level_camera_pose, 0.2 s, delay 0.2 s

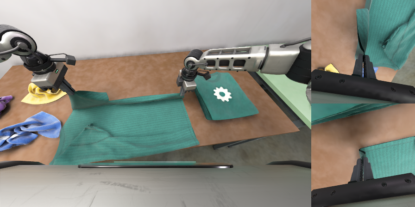R 148 460 357, 0 100 0, 16 0 -99, 4. L -366 351 281, 0 100 0, 13 0 -99, 5. Base. Head 0 58. Camera 1336, 0 85 53, 100 0 0
R537615339500600500516500401004 L409588320500600500513500401005 B500500500 E500500

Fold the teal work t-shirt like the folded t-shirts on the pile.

R538614334499600509516509402006 L410589308500600500514500401007
